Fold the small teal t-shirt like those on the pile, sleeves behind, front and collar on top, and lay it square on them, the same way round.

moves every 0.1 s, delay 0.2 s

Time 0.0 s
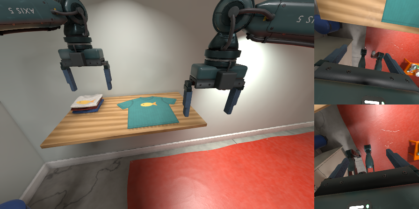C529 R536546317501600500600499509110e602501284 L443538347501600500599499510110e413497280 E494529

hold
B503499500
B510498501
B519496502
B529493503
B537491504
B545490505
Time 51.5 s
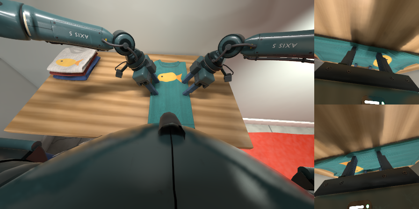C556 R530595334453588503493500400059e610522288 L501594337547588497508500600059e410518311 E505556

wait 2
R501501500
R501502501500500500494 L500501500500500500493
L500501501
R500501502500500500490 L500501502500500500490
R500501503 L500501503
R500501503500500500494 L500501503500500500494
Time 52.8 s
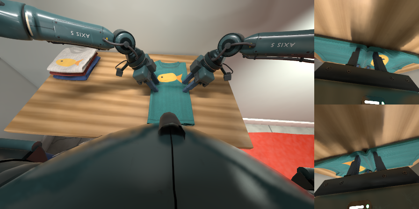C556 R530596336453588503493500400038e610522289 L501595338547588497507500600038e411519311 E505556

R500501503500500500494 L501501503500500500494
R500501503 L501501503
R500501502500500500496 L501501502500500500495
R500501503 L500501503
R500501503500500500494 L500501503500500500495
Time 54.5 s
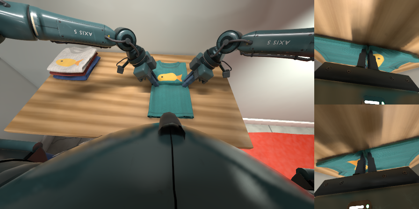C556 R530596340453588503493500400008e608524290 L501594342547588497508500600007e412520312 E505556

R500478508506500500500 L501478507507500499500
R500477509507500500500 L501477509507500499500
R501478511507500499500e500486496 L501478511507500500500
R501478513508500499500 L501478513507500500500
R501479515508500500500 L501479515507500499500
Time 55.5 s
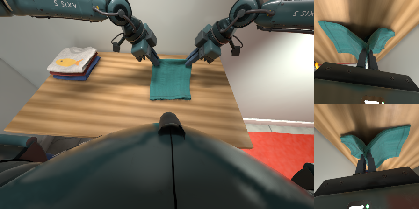C556 R531574352455586524493524403007e609514287 L502573354549585518507475597007e411509308 E505556

R501482519508500499500 L501482519508500499500
R501482518507500499500 L501481519508500499500
R501482517507501500500 L502482518507500500500
R502481516507501500500 L502481516507499500500
R502480515507500500500 L501480515507500499500
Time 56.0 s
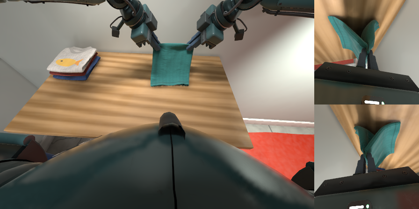C556 R532564362456582537494538408007e607511287 L502563364550581530507462592007e412506308 E505556

R501478514507500500500e496492500 L501478514507500499500
R500478513506500499500e495490500 L501478513506500500500
R500477511506500499500e496492500 L501477512506500500500
R501477510506500500500e497494499 L501477510506500499500
R501476507505500500500 L500477507505500499500
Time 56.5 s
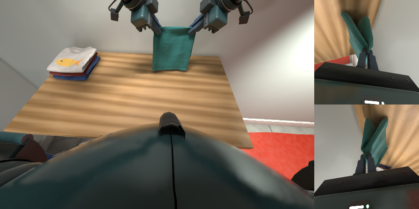C556 R533552370456577547494549413007e605507287 L503551372550577540507451587007e414503307 E505556

R500476504504500500500 L500477505504500500500
R500476503503500500500 L500476504503500500500
R500476503503500500500 L500476503503500500500
R500478502 L500478502
R500481500502500500500 L500481501502500500500e502491496
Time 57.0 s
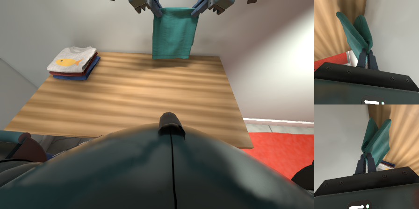C556 R533539374457573553494556418007e604503287 L503538376551573546506443582007e415500306 E505556

R500485500 L500486500
R501490500 L500490500
L501495501
hold
R500500500 L500500500
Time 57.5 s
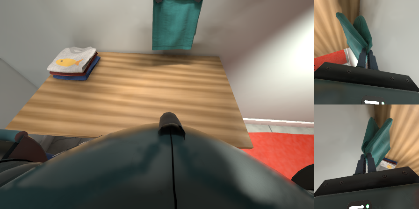C556 R533530374457571555494559419007e603501286 L503529377551572548506441581007e416496304 E505556

hold
hold
hold
hold
hold
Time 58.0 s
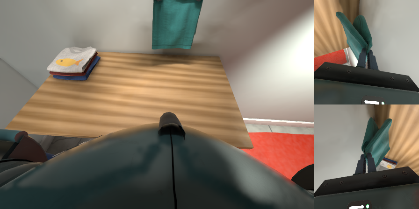C556 R533529374457571555494559419007e603501286 L503528377551572548506441581007e416496304 E505556

hold
hold
hold
hold
B500501501
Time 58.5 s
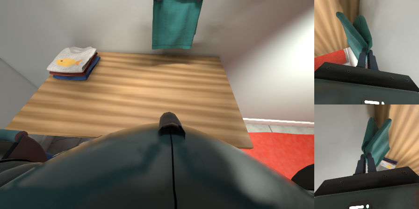C556 R533529374457571555494559419007e603501286 L503528377551572548506441581007e416496304 E505556

B500505503
B500511505
B501517508
B501521511
B501525513
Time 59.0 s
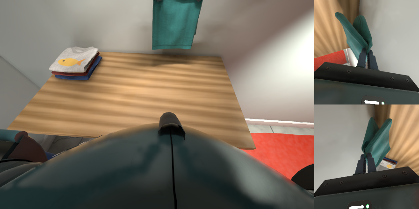C556 R533529374457571555494559419007e602501286 L503528377550572548506441581007e416496304 E505556

B501529514
B502532516
L499500500 B502534517
B501535518
B501535518
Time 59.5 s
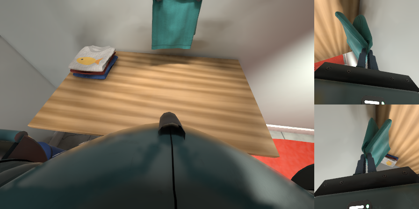C556 R533529374457571555494559419007e603501286 L503528377551572548506441581007e416496304 E505556

B501534518
B502533517
R500500500 B502530515
B501527514
B501523512
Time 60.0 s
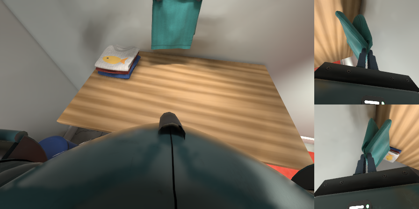C556 R533529374457571555494559419007e603501286 L503528377551572548506441581007e416496304 E505556

B501518509
B501513507
B500508504
hold
hold
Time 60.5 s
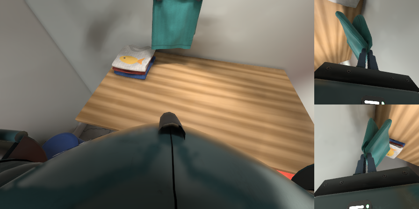C556 R533529374457571555494559419007e603501286 L503528377551572548506441581007e416496304 E505556

hold
hold
hold
hold
hold
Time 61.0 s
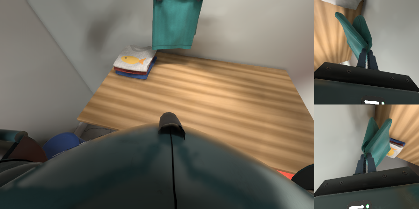C556 R533529374457571555494559419007e603501286 L503528377551572548506441581007e416496304 E505556

hold
hold
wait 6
R494500502501502500500 L494500504500502500500
R488500505501504500500 L488500508501504500500
R482500508501505499500 L483500512502505499500
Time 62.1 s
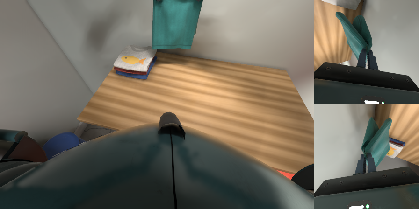C556 R533529375457571556493559420007e602501286 L503528377551572548507441581007e416496304 E505556

R479499510502506499500 L480500514502506499500
R478500511502506500500 L479500516502506500500
R479501511502506500500 L479501516502505500500
R479501512503505499500 L480501516502504499500
R478500512503504499500 L479501516503504499500
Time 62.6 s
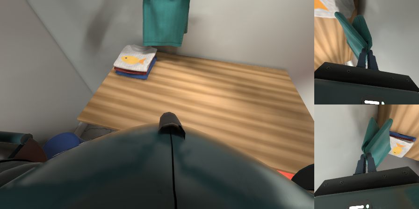C556 R522530380463570562486561422007e594497290 L493528384556570544515439578007e412503306 E505556

R479501512502503500500 L479501517503503499500
R479501512502502500500 L480501517503502500500
R479501513503501499500 L480501517503501500500
R478502514504500499500 L479501518503500499500
R477504517504500499500 L478503520503500499500
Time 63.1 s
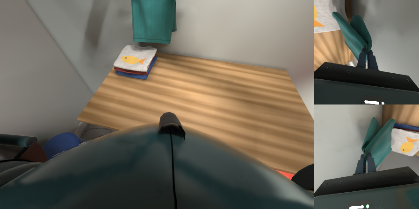C556 R510530386468567567482565426007e581496295 L481529393559567544519435574007e409509307 E505556

R478505519504500499500 L479505520503500499500
R481507519504500500500 L481507518504500499500
R486509516503500500500 L485508515504500499500
R491512512503500499500 L490512512
R494514508 L495514508502499500500
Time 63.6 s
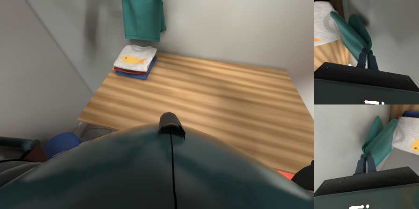C556 R499533396469563571483570430007e567500301 L470532404561563548518430569007e409514309 E505556

R497513505502501500500 L498514504
R499510503 L498511502501500500500
R499506501 L499506501
R500502500
hold
